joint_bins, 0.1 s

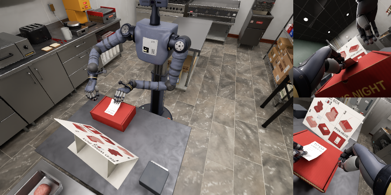R joints 41 52 -51 108 48 -50 40, 566 -183 137, 8 27 -96, 96 23 14, 3, tips 15 38 124, 21 56 125, 4 56 125, -12 57 121, -28 58 109. L joints 10 0 -61 91 -87 -66 88, 506 -58 119, 86 8 -50, -50 -5 -87, 0, tips 15 -42 123, 21 -52 125, 3 -53 125, -12 -52 120, -27 -50 109. Torso joints 822. Base. Camera 994 477 845, -62 -35 -70, -50 87 0

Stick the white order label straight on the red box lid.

128 128 128 128 128 128 128 8 128 128 128 128 128 128 128 128 128 128 128 128 128 128 128 128 128 128 128 128 128 128 0 128 128 128 128 128 128 128 128 128 128 128 128 128 128 128 128 128 128 128
